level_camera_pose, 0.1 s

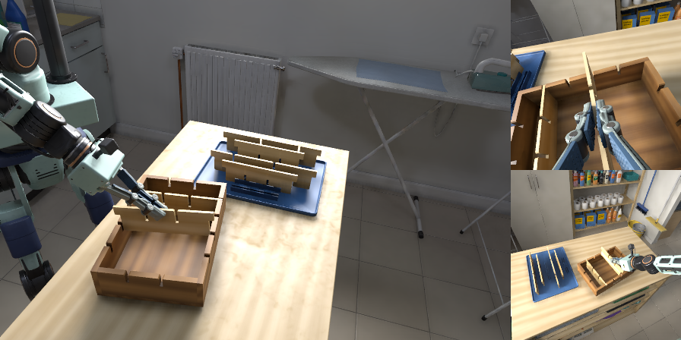R -178 565 613, 74 67 -6, -8 0 -100, 5. Base. Camera 699, 4 59 81, 100 -7 0
R456641403574567494492500400005 B500500500

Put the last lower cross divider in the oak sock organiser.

R455644403574567494492500400000
